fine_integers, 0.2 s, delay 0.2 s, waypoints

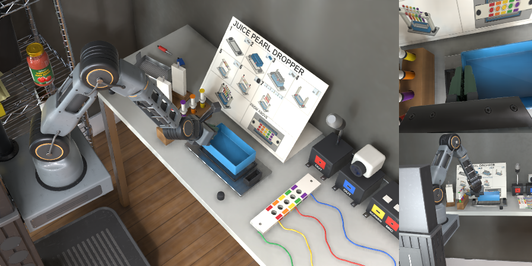R 528 -140 74, 73 11 -68, 15 -99 0, 3. Base. Camera -122 -1059 1471, 34 52 -78, 84 -55 0
52801,-13993,7401,-28191,-2119,-12320,264,0,0,0

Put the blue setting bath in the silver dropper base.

52893,-13881,5236,-28254,-1977,-12273,0,-1,0,-2
